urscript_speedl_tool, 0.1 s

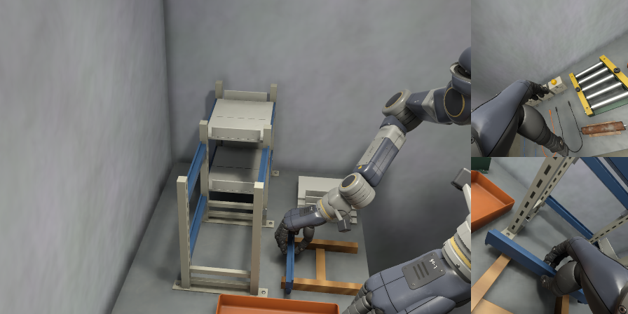R 155 909 1079, -18 98 2, -98 -18 9, 13, tips 15 32 124, 24 60 126, 6 60 125, -10 40 61, -21 40 55. L 188 503 435, 0 100 0, 100 0 3, 96, tips 15 12 123, 21 -106 124, 4 -106 125, -13 -107 122, -28 -104 102. Base. Camera 1812, 1 51 86, 100 -1 0

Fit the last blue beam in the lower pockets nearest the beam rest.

speedl(in_tool([-0.010, 0.046, -0.133, 0.00, 0.01, -0.03]), a=5) # right
rq_move(255) # right
set_thumb([0.000, 0.000, 0.000]) # right
set_index([0.000, 0.000, 0.000]) # right
set_middle([0.000, 0.000, 0.000]) # right
set_ring([0.000, 0.004, -0.009]) # right
set_little([-0.001, 0.007, -0.010]) # right
speedl(in_tool([0.000, 0.000, 0.000, 0.00, 0.00, 0.00]), a=5) # left
rq_move(0) # left
set_thumb([0.000, 0.000, 0.000]) # left
set_index([0.000, 0.000, 0.000]) # left
set_middle([0.000, 0.000, 0.000]) # left
set_ring([0.000, 0.000, 0.000]) # left
set_little([0.000, 0.000, 0.000]) # left
set_base([0.000, 0.000, 0.00])
